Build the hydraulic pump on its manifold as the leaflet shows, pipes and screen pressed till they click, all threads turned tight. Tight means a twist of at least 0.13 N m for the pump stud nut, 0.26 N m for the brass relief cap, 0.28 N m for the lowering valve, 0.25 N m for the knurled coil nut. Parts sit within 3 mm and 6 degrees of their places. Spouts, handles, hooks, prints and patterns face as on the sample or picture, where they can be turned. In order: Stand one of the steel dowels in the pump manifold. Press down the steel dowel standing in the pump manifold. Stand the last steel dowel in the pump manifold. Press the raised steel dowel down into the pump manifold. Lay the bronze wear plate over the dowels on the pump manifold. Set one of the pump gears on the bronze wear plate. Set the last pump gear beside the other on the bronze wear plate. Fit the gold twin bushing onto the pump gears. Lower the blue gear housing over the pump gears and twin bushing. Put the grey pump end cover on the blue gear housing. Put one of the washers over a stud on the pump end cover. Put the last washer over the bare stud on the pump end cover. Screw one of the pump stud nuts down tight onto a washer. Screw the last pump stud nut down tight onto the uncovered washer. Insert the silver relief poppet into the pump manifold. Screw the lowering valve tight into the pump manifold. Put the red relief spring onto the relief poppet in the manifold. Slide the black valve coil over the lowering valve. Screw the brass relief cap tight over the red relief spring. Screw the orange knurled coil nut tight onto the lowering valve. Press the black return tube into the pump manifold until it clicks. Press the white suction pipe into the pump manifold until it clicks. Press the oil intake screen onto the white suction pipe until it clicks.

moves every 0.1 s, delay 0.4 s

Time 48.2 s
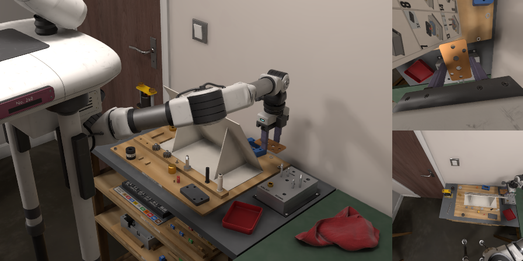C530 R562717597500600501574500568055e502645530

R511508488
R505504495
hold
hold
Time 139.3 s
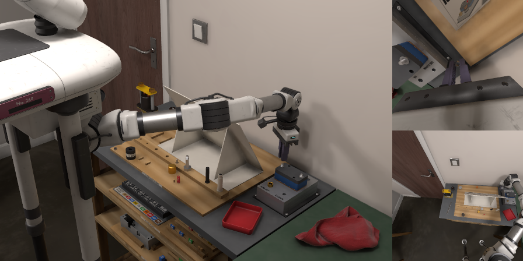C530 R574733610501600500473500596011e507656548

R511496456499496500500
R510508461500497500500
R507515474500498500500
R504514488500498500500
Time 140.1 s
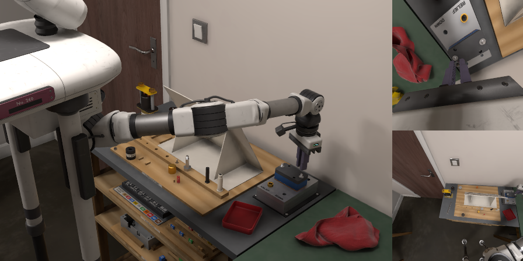C530 R581724576500600501463500593011e504653529

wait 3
R500501500
R501503500
R501504500
R500505501
R500505500
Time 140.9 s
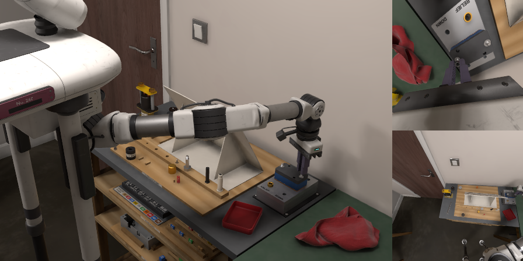C530 R581725575500600500462500593011e504653529

R500505500
R500505500
R500505500
R500503500
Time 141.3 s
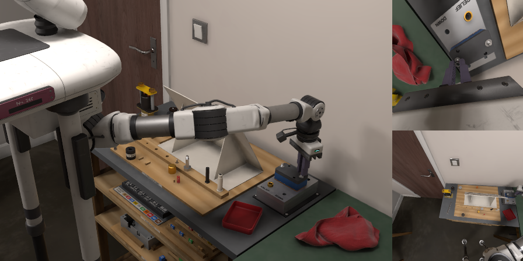C530 R581727576500600500462500593011e504655529

hold
hold
R500503500500510500500
R500503500500523500500
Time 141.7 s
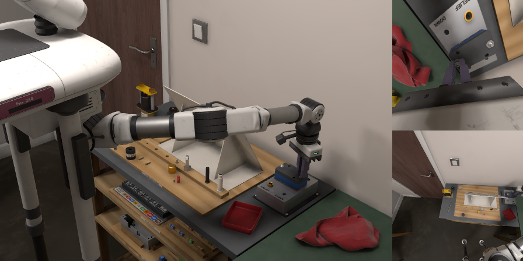C530 R581729575500600500462500593011e504655529

R500503500500537500500
R500503500500549500500
R500502500500555501500e499492505
R500502500500556501500
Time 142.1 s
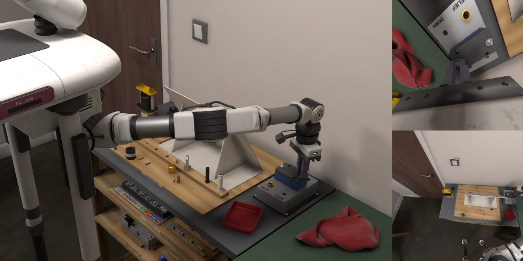C530 R581729575500600500478500597011e504655529

R500502500500556500500
R500502500500555500500
R500502500500555501500
R500502500500556501500
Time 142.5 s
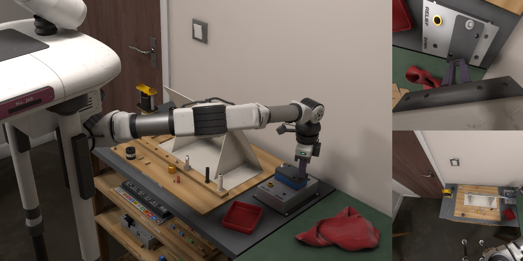C530 R581729575500600500553499585011e504652531

R500502500500556500500e501499502
R500502501500555500500
R500502500500555501500
R500502500500555501500e501503500
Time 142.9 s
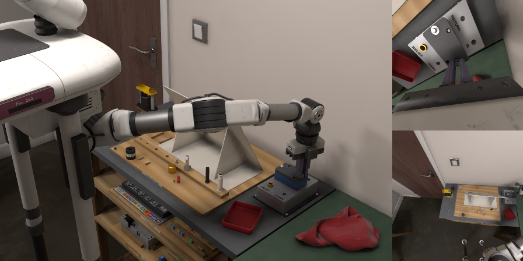C530 R581729575500600501598500518011e504650532

R500502500500556500500
R500502500500556500500e501501500
R500501500500555501500e501503500
R500501500500555501500
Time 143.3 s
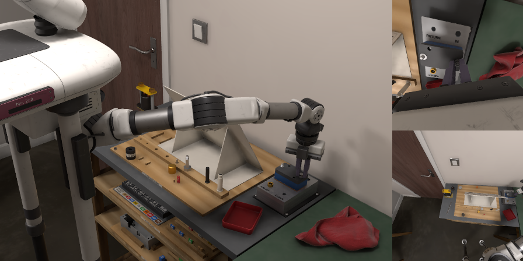C530 R581729575500600500580500440011e504649532

R501501500500555500500e500499501
R501501500500555500500e501502500
R501501500500555500500
R500501500500556500500e500500499
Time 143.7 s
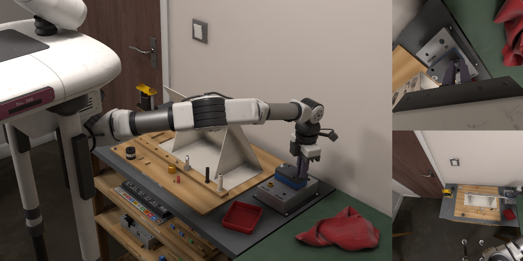C530 R581729575500600500509500400011e504649533

R500501500500556500500
R500501500500555501500e500501501
R500501500500555501500e501505499
R500501500500555500500
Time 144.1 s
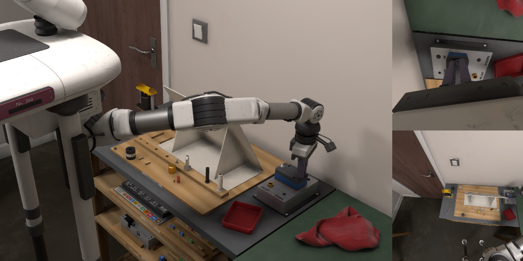C530 R581729576501600500432501427011e504649532

R500501500500555500500
R500500499500553501500
R500500499500542501500
R500500500500529500510
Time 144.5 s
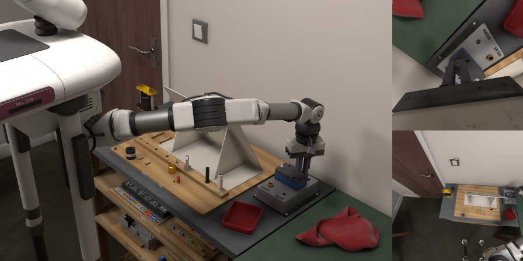C530 R581729576501600500400501501011e504649532

R500500500500515500500
hold
hold
R500500500500496500500
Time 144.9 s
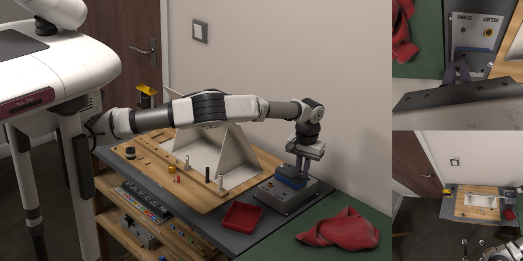C530 R581729576501600500420500560011e503647534

R500500500500482500500
R500500500500466500500
R500500500500454500500
R500500500500447500500
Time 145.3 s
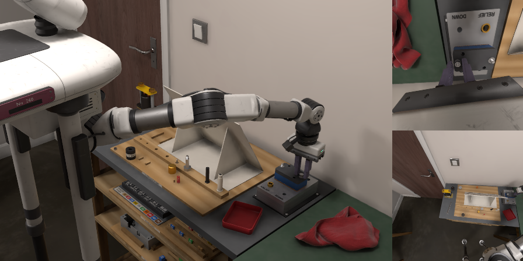C530 R581729576500600500422500562021e503647534

R500500500500445500500
R500500500500445499500
R500500500500445499500
R500500500500445500500
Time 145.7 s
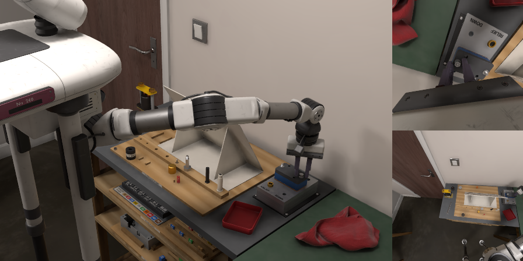C530 R581729576500600500400500503021e504650533

R500500500500445500500
R500500500500445500500
R500500500500445500500
R501500500500445500500
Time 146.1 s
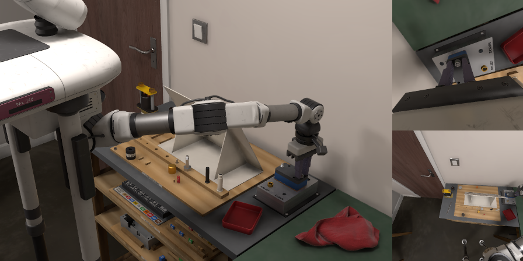C530 R581729575500600500431500428021e504652531

R501500500500445500500
R500500500500445500500
R500500501500445499500
R500500500500445499500
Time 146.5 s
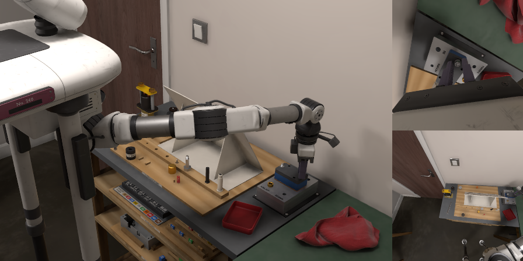C530 R581729575500600500507500400021e504655530

R500500500500445500500
R500501500500445500500
R500500500500444500500
R500500500500444500500
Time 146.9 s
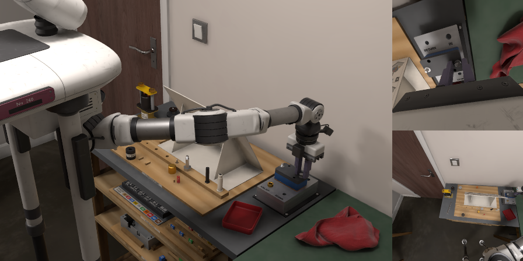C530 R581729576501600500578499438021e504657528

R500500500500445500500
R500500500500445500500
R500500500500445500500
R500500500500446500500
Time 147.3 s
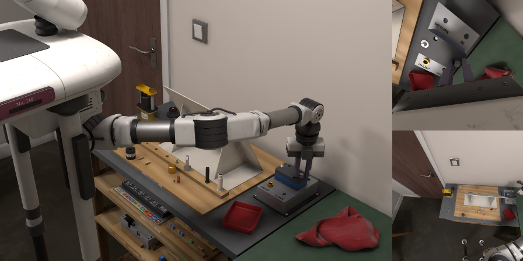C530 R581729576501600500599499517021e505660527

R500500500500451500500
R500500501500458500479
R500500500500475500500
R500500500500491500500
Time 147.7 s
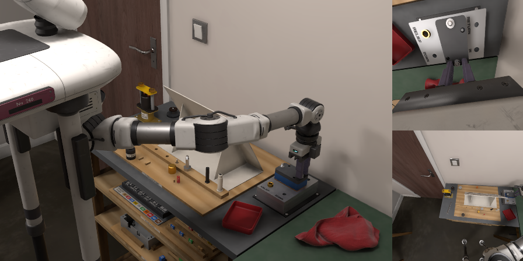C530 R581729575500600500554500584021e505662527

hold
hold
hold
hold
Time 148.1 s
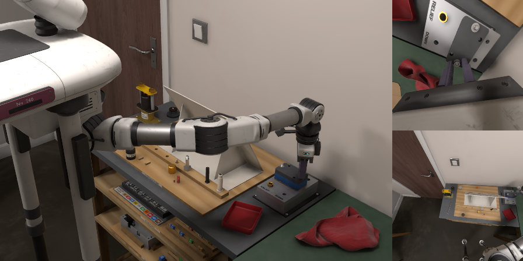C530 R581729575500600501517499599016e505663527

hold
R500500501500509500500
R500500501500520500500
R500500501500535500500
R500500501500548500500e500493502
R500500501500553500500
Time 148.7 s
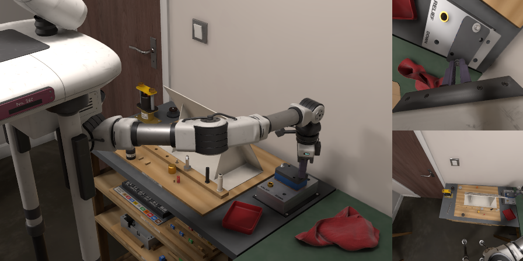C530 R581729575500600500522500598011e505663527

R500500501500554500500
R500500501500554500500
R500500501500554500500
R500500501500555500500
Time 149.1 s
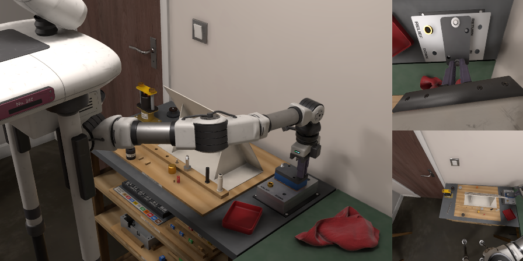C530 R581729575500600500576500565011e505660527

R500500501500555500500
R500500501501554500500
R501500501501554500500
R501500501500554500500
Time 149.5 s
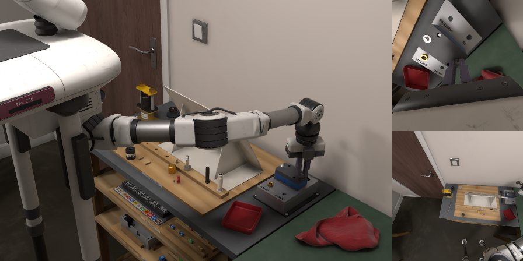C530 R581729575500600500599500488011e504659528

R501500501500554500500
R501500501500554500500
R501500501500554500500
R501500500500555500500
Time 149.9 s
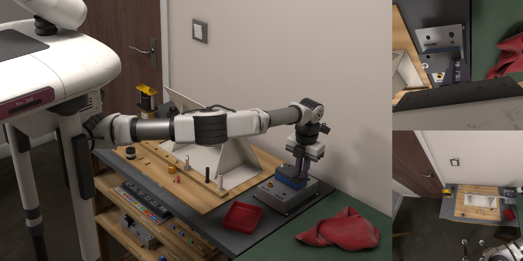C530 R581729575500600500559500420011e504657529

R501500500500555500500
R501501500500554500500
R501501500500554500500
R501501500500554500500
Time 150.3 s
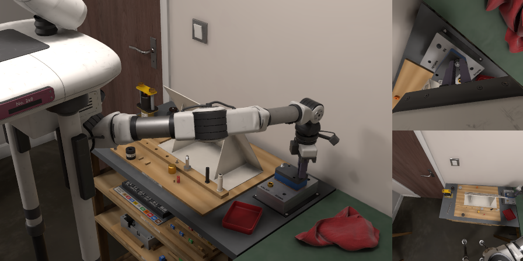C530 R581729575500600500482500402011e504655530

R501501500500554500500
R500501500500554500500
R500501499500554500500
R500501499500554500500
